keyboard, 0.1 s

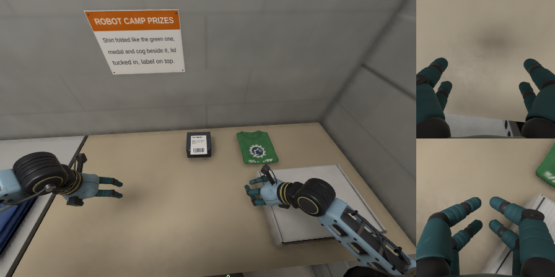R 161 557 246, -42 79 44, 76 4 65, 10, tips 18 -13 131, 19 13 131, -19 12 131, -19 -12 131. L -348 512 211, -4 98 21, 98 0 21, 99, tips 19 58 131, 19 -57 132, -19 -58 131, -19 58 131. Base. Head -3 49. Camera 678, 0 75 66, 100 0 0

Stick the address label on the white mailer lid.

B -1 2 0.5
